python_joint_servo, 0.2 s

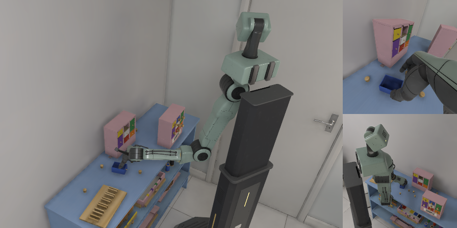R joints -70 10 86 -44 -89 118, 406 432 83, 30 33 -90, 74 -67 0, 45, tips 19 12 149, 19 100 150, 8 53 90, -13 48 79. Torso joints 756. Base. Camera -850 931 1375, 69 -44 -57, -49 -87 8
arm.servo_j([-1.223, 0.180, 1.508, -0.765, -1.555, 2.068])
arm.gripper.move(0.045)
arm.move_thumb(0.019, 0.012, 0.149)
arm.move_index(0.019, 0.100, 0.150)
arm.move_middle(0.008, 0.053, 0.090)
arm.move_ring(-0.013, 0.048, 0.079)
torso.move(0.756)
base.move(0.000, 0.000, 0.000)

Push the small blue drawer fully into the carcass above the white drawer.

arm.servo_j([-1.235, 0.139, 1.544, -0.786, -1.517, 2.120])
arm.move_index(0.019, 0.101, 0.150)
